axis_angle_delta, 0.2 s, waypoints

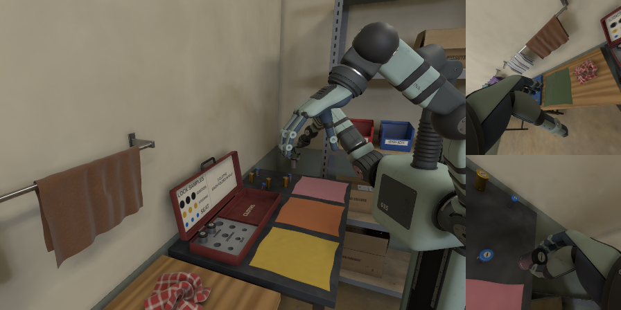R 169 -727 114, 0 0 -100, 43 -90 0, 26, tips 13 18 104, 20 57 105, 5 56 105, -8 35 47. L 520 212 472, 0 0 -100, -100 0 0, 81, tips 13 10 103, 18 -89 104, 3 -89 105, -11 -90 102. Base. Camera 734 672 616, -14 -94 -30, -99 16 -2

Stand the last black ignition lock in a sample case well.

right position: 2.5 2.6 1.6; rotation: 0.02 0.02 1.00 3.0; gripper: 1.1; thumb: 0.1 1.4 -0.4; index: -0.1 -0.8 -0.2; middle: 0.0 -0.7 -0.2; ring: 0.0 0.1 -0.1
left position: 0.0 0.0 0.0; rotation: -0.75 -0.66 0.01 0.1
base: 0.0 0.0 0.0
